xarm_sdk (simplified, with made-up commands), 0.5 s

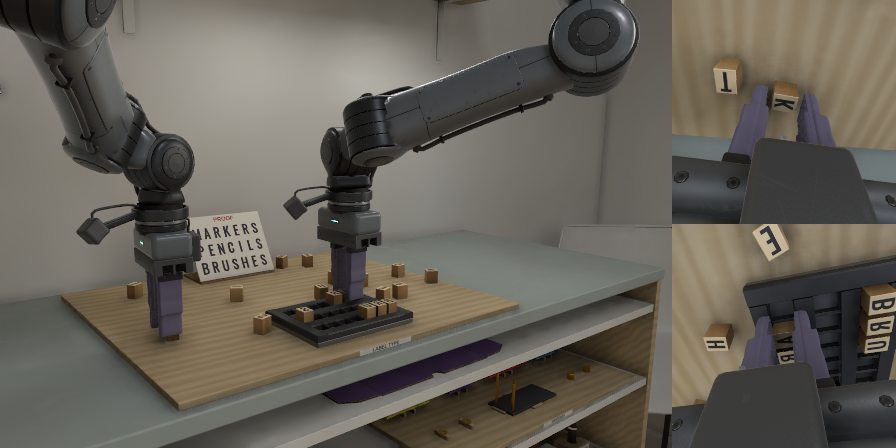R 215 -45 41, 0 0 -100, -100 -1 0, 19. L 256 226 34, 0 0 -100, -100 8 0, 29. Base. Camera -478 503 296, 79 -59 -17, -60 -80 0
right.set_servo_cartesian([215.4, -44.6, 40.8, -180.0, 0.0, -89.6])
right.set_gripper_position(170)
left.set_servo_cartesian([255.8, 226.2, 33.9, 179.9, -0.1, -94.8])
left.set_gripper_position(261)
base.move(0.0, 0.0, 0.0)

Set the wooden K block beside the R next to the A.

right.set_servo_cartesian([214.9, -44.6, 40.6, -179.9, 0.0, -89.5])
right.set_gripper_position(306)
left.set_servo_cartesian([255.7, 226.2, 34.2, 179.9, -0.1, -94.8])
left.set_gripper_position(116)
base.move(-0.1, 0.1, 0.0)
